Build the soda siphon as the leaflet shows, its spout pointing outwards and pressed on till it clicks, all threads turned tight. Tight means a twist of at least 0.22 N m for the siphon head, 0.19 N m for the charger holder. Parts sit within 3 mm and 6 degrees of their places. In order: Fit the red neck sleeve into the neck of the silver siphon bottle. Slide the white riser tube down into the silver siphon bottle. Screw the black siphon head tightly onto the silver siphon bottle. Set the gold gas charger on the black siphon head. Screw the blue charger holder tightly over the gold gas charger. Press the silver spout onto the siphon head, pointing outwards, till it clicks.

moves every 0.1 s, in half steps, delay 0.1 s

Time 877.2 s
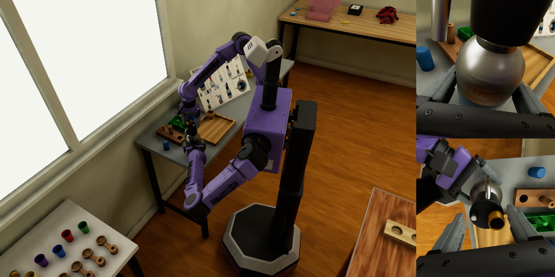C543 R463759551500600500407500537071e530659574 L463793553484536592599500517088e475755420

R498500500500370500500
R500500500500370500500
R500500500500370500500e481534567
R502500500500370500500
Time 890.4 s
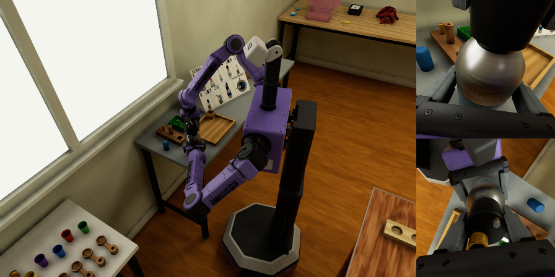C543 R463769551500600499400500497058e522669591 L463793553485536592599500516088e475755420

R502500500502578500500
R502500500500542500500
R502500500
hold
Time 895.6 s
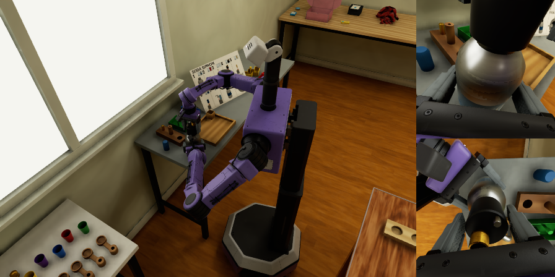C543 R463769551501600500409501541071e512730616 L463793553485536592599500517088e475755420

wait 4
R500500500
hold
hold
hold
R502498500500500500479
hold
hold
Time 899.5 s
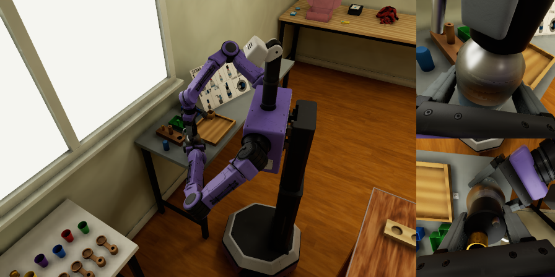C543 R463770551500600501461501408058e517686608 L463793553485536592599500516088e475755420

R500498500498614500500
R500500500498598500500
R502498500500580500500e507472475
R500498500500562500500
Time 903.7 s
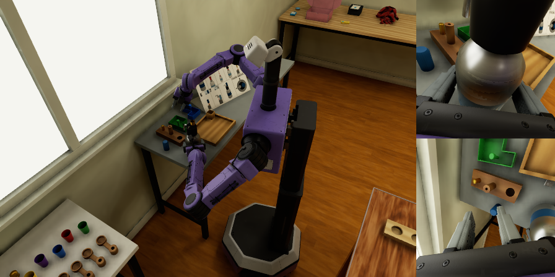C543 R441756583458589517590543492040e529700627 L463793553485536592599500517088e475755420

R460552534550418495500
R458556536550418495500e491542505
R454564534552420493500e486544502
R450570535552420493500
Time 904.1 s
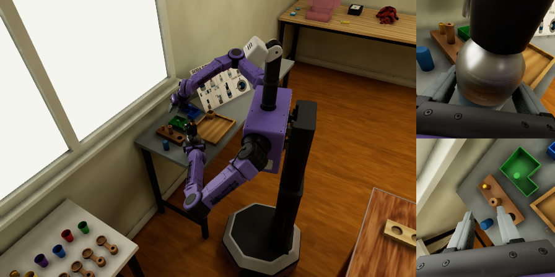C543 R434765589452585521581534548040e527706628 L463793553485536592599500517088e475755420

R446580533554424493500
R444584534552430493500
R453576526541444493500
R464560519529460494500e478534487
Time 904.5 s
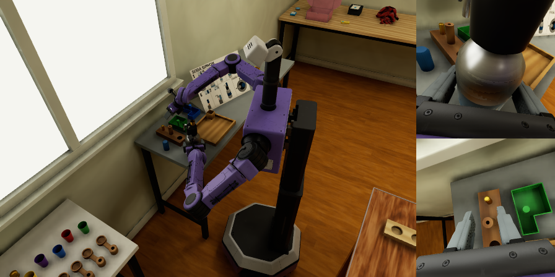C543 R423780596446581524549507587040e522714626 L463793553485536592599500517088e475755420

R479536511516478498500e487522492
hold
hold
hold
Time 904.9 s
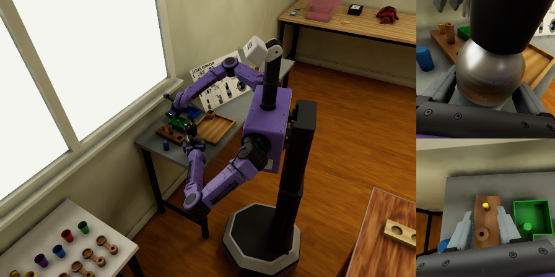C543 R421785597444580524540500592040e521717625 L463793553485536592599500517088e475755420

R500498500500500500500
hold
hold
R496512501
R488526504
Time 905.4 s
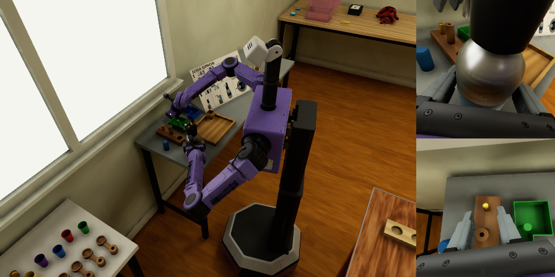C543 R420785597444580524540500592040e520717625 L463793553485536592599500517088e475755420

R481544507
R475554509
R475552509
R477544509e484530484
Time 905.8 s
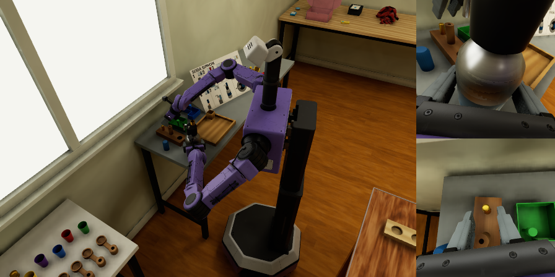C543 R417793599445580524540500592040e517721622 L463793553485536592599500517088e475755420

R479536509
R479534509
R479530509
R483528508
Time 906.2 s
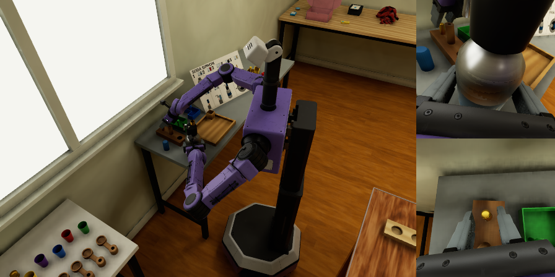C543 R413800600445580524540500592040e514725619 L463793553485536592599500517088e475755420

R488516504
R496508503
hold
R502500500500500500460
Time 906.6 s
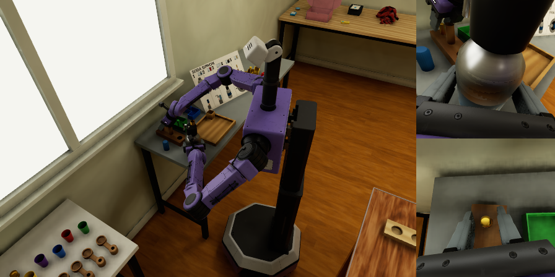C543 R411803601444580524540500592040e513726618 L463793553485536592599500517088e475755420

hold
hold
hold
hold
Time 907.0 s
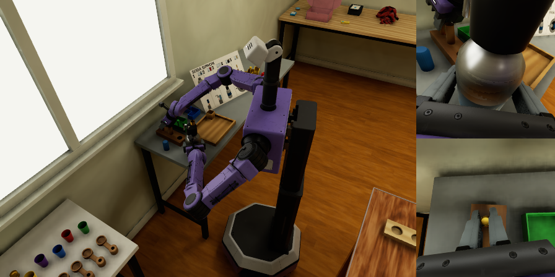C543 R411803601445580524540500592016e513726618 L463793553485536592599500517088e475755420

hold
R500480498
R500458498
R500434500e512470513
R502418500e512468517
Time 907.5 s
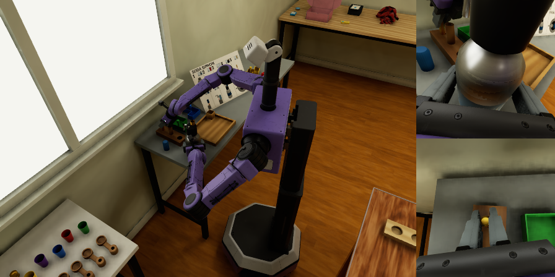C543 R411799601444580524540500592016e513725618 L463793553485536592599500517088e475755420

R510410497500500502500e517466518
R519404489502498502500
R540402479502498502500
R560400466503498504500
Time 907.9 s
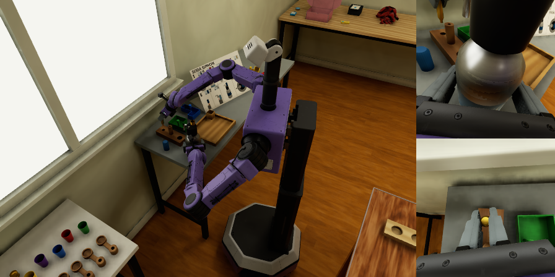C543 R412783600444579524539500592016e516719621 L463793553485536592599500517088e475755420

R579402455503498504500e549452534
R588406452503496504500e553458533
R592410449502496502500e552460529
R592412447502496502500e550458524
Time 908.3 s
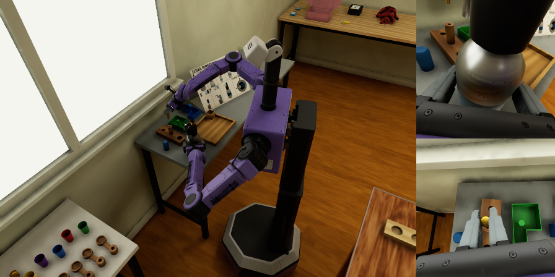C543 R426766593441577524538500593016e524710627 L463793553485536592599500517088e475755420

R594416445502496502500e545458516
R593416443502494502500e542458513
R595418443e540458509
R595418441500494498500
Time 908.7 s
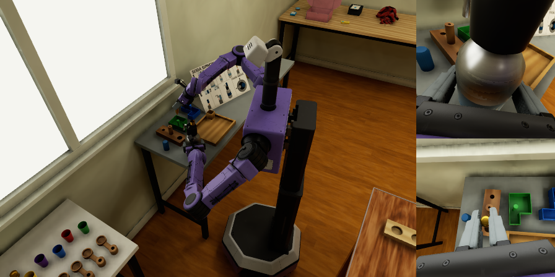C543 R441752584439576523535499594016e533703630 L463793553485536592599500517088e475755420

R595422439500494498500
R594426433499494496500
R595434425499492496500e520448485
R592444415497492494500e509446479
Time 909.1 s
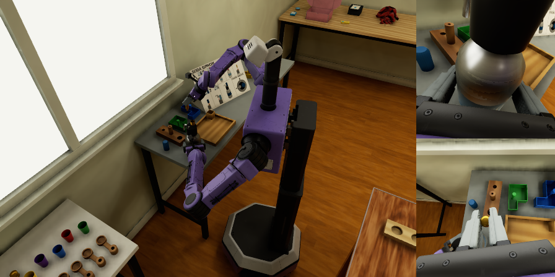C543 R458738573439576521531500595016e539695631 L463793553485536592599500517088e475755420

R585466408497492492500e494448469
R572488406497494492500
R554508418497494492500
R536516437
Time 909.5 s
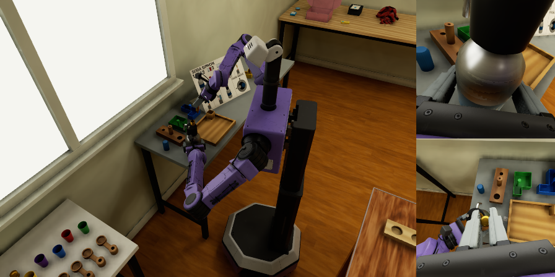C543 R472733558440578517527500596016e539685626 L463793553485536592599500517088e475755420

R519514463
hold
hold
hold
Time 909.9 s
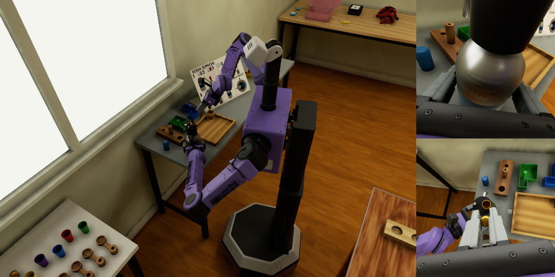C543 R475735551441580516526500597016e536681621 L463793553485536592599500517088e475755420

hold
R484504502
R465510509
R445516513
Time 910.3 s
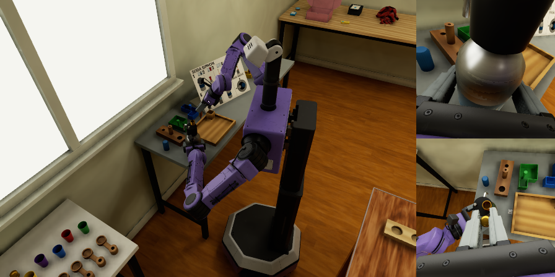C543 R474735552442580515526500597016e535682621 L463793553485536592599500517088e475755420

R440520516e472530504
R449526513
R467534508500500500500
R484540504
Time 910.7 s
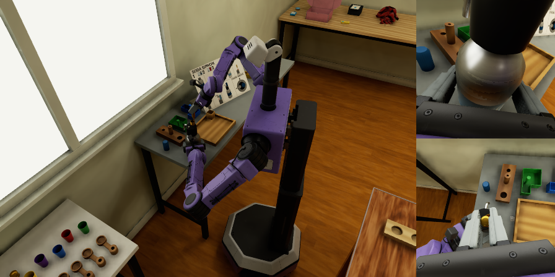C543 R464739554442580515526500597016e531686622 L462793553485536592599500517088e475755420

R496542501
R502540500
R502538500
R502524500
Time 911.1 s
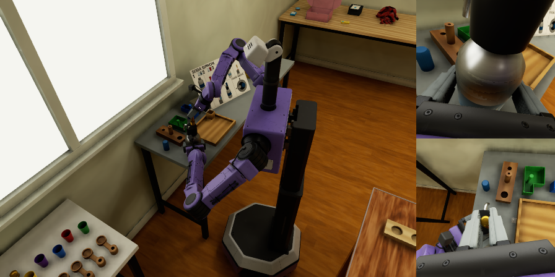C543 R463747555442580515526500597016e528689622 L463793553485536592599500517088e475755420

hold
hold
hold
R500506500498500498524 L500496500500500500510
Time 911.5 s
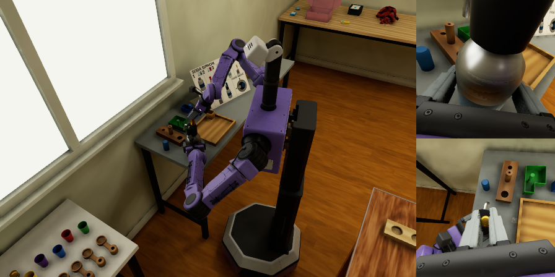C543 R463748554441580516526500597016e528690622 L463793553484536592599500517088e475755420

hold
R500502500 L500502498500500500500
R500498500500500500500
hold
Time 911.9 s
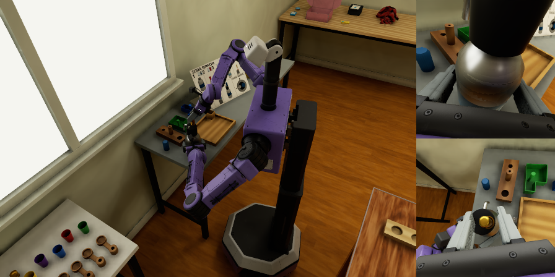C543 R463749554442580515526501597040e528690622 L463793553484536592599500517094e475755420

hold
hold
hold
hold
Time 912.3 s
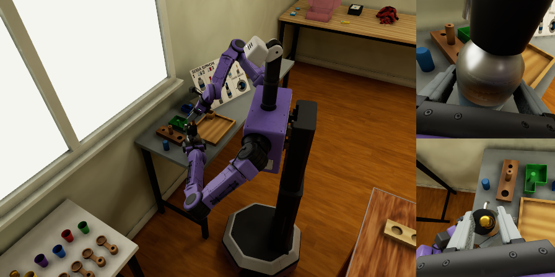C543 R463749554442580515526501597040e528690622 L463793553485536592599500517094e475755420

hold
L502502500
hold
hold
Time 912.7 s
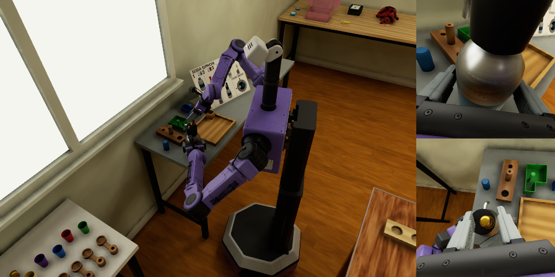C543 R463749554442580515526501597040e528690622 L463793553485536592599500517094e475755420

hold
hold
hold
R512484496e506496503 L504492483
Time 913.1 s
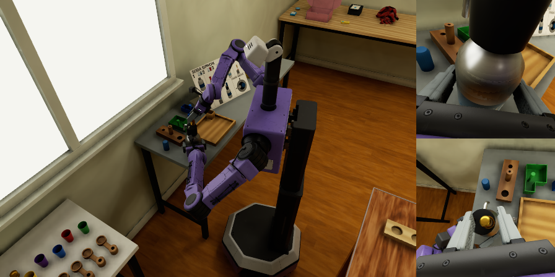C543 R463749554442580515526501597040e528690622 L463793553484536592599500517094e475755420

R525468493e514486500 L505486465
R537448489e522474499 L509478442
R541440489500502498500e526468499 L513472430
R526442495495504495500 L515466417
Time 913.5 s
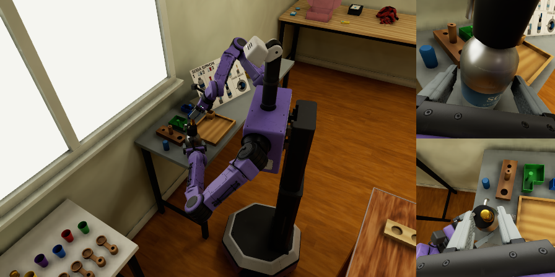C543 R467743553442580515526501597040e530688622 L464791546484536592599500517094e477753415

R502452502490508489512 L516464409
R466466515485514482500 L515462401
R435480525482518474500 L515460401
R415500527480522470500 L513466416
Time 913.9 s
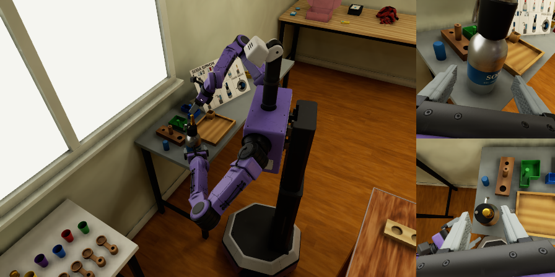C543 R466735554449585513531504595052e533685622 L467785530484536592599500517094e483743401

R407520528480522468500e446524477 L510474438
R406546524482522468500e436534470 L505486465
R408568524483522466500e431542465
R416588519486520468500e430548461
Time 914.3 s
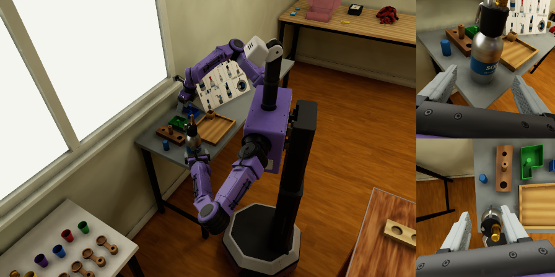C543 R450739559468594508545507589052e525688618 L468780520484536592599500517094e491733391

R423600514486520470500e432554459
R435610509488516473500e436562460
R441614508491514477500e440566458
R444618507493512481500e446570457
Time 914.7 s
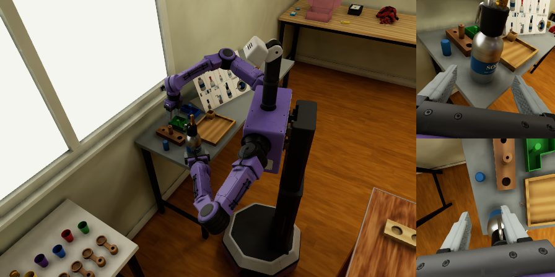C543 R436758561489599502557504582052e510700609 L468780519484536592599500517094e492733391

R446620507496510484500e452572454
R450618507496508488500e457570453
R455610508499506492500e463568452
R463588507499504494500e472560457
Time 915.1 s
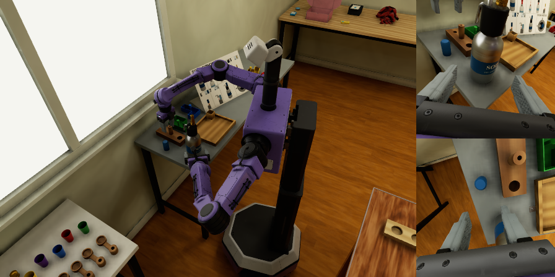C543 R428776562498600500561501579052e504709603 L468780520484536592599500517094e492733391

R473566506499504496500
R484538504
hold
R498504500
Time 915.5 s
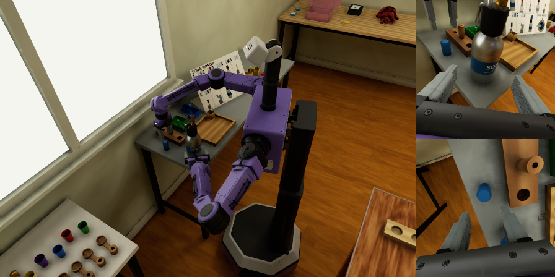C543 R423787563501600499563500578052e499718596 L468780520484536592599500517094e492733391

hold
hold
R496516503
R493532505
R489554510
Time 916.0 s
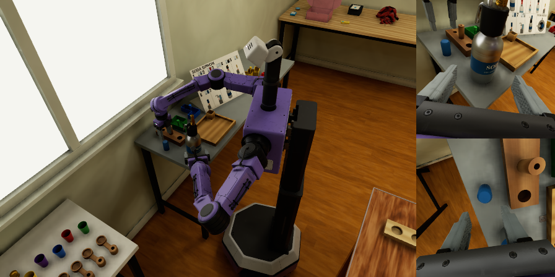C543 R423789563500600500563500578052e499719595 L468780520484536592599500517094e492733391

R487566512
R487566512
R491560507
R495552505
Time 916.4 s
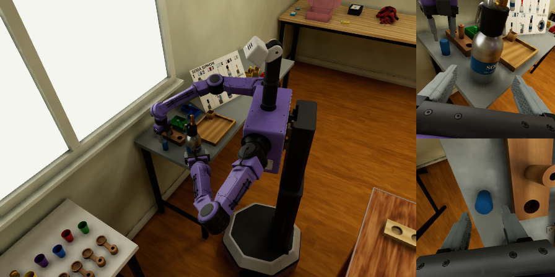C543 R421799565501600500563500578052e498724592 L468780520484536592599500517094e492733391

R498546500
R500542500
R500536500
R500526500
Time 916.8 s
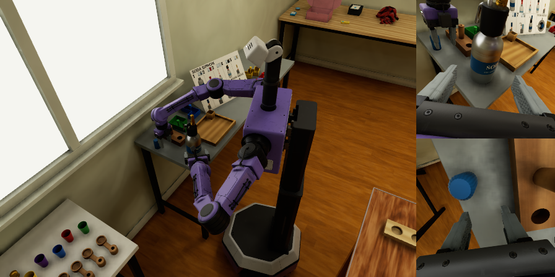C543 R420807565500600500563500578052e497729589 L468780520484536592599500517094e492733391

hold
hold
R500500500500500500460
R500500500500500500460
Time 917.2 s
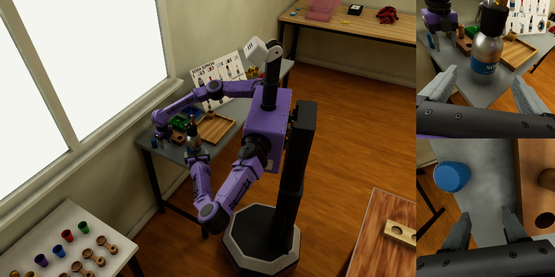C543 R420809565500600500563500578052e497730588 L468780520484536592599500517094e492733391

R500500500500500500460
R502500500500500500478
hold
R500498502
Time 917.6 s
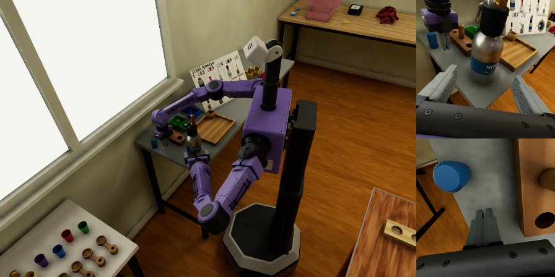C543 R420810565500600500563500578000e497730588 L468780520485536592599500517094e492733391

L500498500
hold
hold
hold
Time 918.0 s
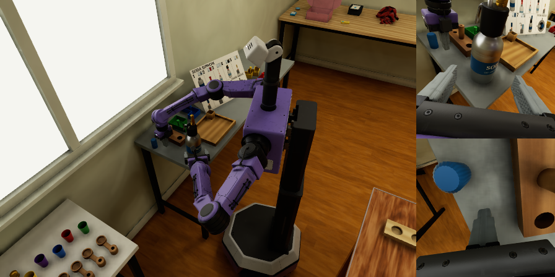C543 R420809565500600500563500578000e497730588 L468780520484536592599500517094e492732391

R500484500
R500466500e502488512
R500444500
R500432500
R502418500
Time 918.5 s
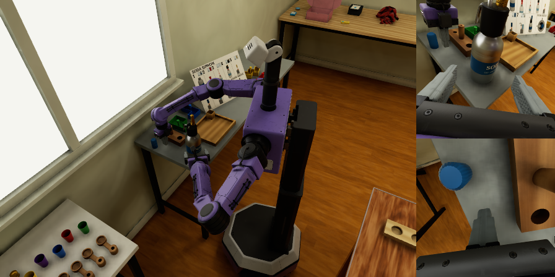C543 R420803565500600500563500578000e498726591 L468780520485536592599500517094e492732391

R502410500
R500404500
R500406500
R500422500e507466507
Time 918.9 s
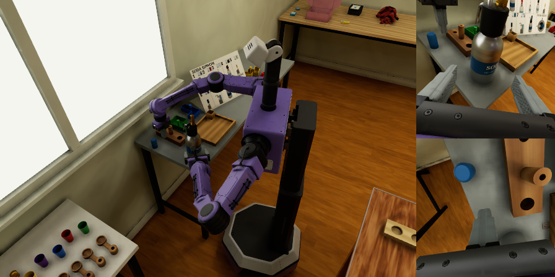C543 R420790565500600500563500578000e498720593 L468780520485536592599500517094e492732391

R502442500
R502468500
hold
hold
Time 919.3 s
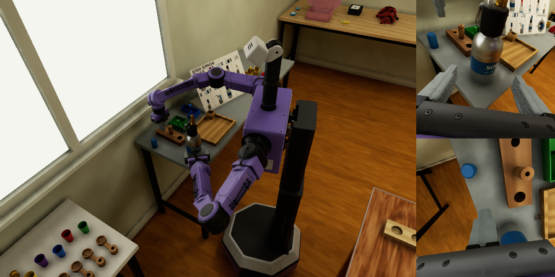C543 R420778566500600500563500578000e499715594 L468780519485536592599500517094e492732391

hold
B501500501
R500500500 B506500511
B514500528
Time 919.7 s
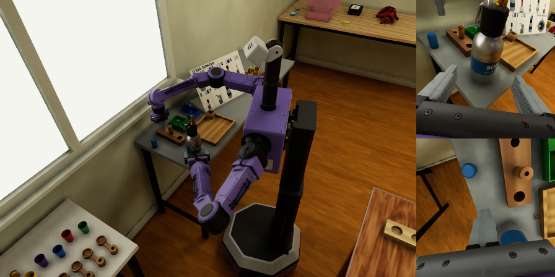C543 R420778565500600500563500578000e499714594 L468780519484536592599500517094e492732391

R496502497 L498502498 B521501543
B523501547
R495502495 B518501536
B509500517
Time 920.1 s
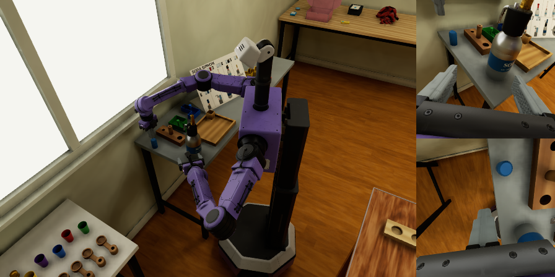C543 R405778549501600500553500585000e482714588 L458780509473536589596500529094e497732386

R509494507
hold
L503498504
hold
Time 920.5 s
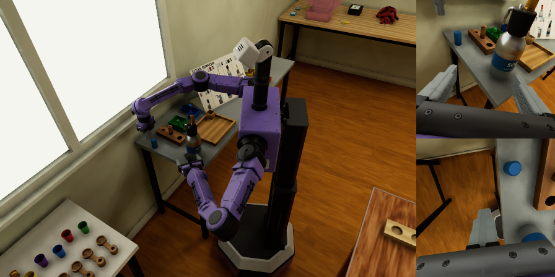C543 R404777547500600500551500586000e477714586 L458780508472536589595501530094e498732384

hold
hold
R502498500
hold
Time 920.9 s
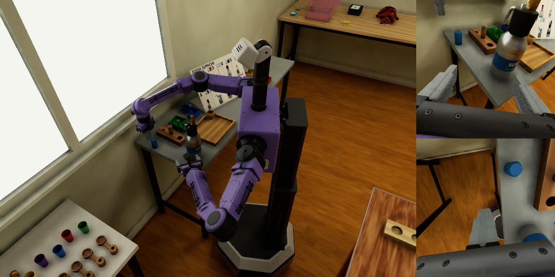C543 R403778547500600500551500586000e477714586 L457780508472536589595500530094e498732384

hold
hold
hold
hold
